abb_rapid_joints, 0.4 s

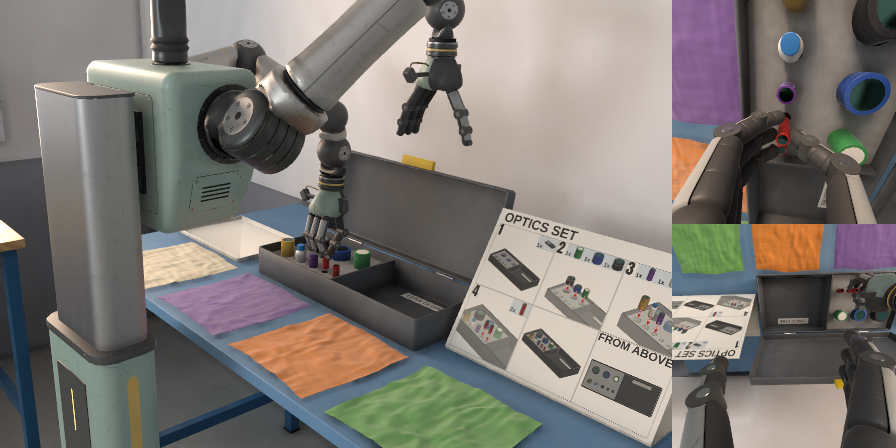R joints -32 146 52 99 -84 44 52, 502 -249 409, 0 0 -100, 0 100 0, 126, tips 0 -75 145, 23 74 147, 0 74 147, -23 74 147. L joints 102 10 -112 103 -67 11 -1, 446 5 102, -7 0 -100, 100 -5 -7, 11, tips 0 14 144, 23 -8 145, 0 -15 147, -23 -12 145. Torso joints 788. Base. Camera -597 -1107 647, 66 69 -30, 73 -69 2
T_ROB_R: MoveAbsJ [-32.2,146.3,52.0,99.5,-83.7,44.5,52.1], vmax, fine, tool0;
T_ROB_R: g_MoveTo 126.1;
T_ROB_R: Set_thumb [0.0,-75.3,145.1];
T_ROB_R: Set_index [23.0,73.6,146.7];
T_ROB_R: Set_middle [0.0,73.6,146.7];
T_ROB_R: Set_ring [-23.0,73.6,146.7];
T_ROB_L: MoveAbsJ [102.4,10.0,-112.4,102.9,-67.4,11.3,-0.7], vmax, fine, tool0;
T_ROB_L: g_MoveTo 11.5;
T_ROB_L: Set_thumb [0.0,14.4,144.4];
T_ROB_L: Set_index [23.0,-8.3,145.2];
T_ROB_L: Set_middle [0.0,-14.8,146.7];
T_ROB_L: Set_ring [-23.0,-11.7,145.0];
Set_torso [787.6];
Set_base [0.0,0.0,0.0];

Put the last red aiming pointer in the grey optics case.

T_ROB_L: MoveAbsJ [102.2,10.2,-112.6,103.0,-67.3,11.1,-0.8], vmax, fine, tool0;
T_ROB_L: g_MoveTo 0.0;
T_ROB_L: Set_thumb [0.0,8.8,142.3];
T_ROB_L: Set_index [23.0,-8.2,145.2];
T_ROB_L: Set_middle [0.0,-5.5,143.2];
T_ROB_L: Set_ring [-23.0,-12.2,144.8];
Set_base [-0.1,0.0,0.0];
